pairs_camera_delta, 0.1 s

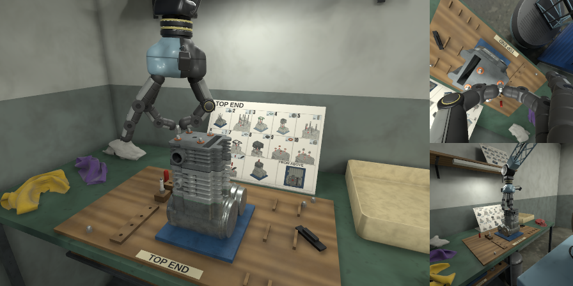R -81 -33 512, -5 94 34, -97 3 -23, 5, tips 0 -17 158, 30 98 175, 0 12 160, -30 99 175. Base. Camera 442, -1 -94 -35

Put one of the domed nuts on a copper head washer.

position x=+0 y=+4 z=+4 grip=-5 thumb thumb_x=+0 thumb_y=+7 thumb_z=-4 index index_x=+0 index_y=-2 index_z=+0 middle middle_x=+0 middle_y=-10 middle_z=-5 ring ring_x=+0 ring_y=+0 ring_z=+0 | base forward=+0 left=+0 turn_left=+0.0
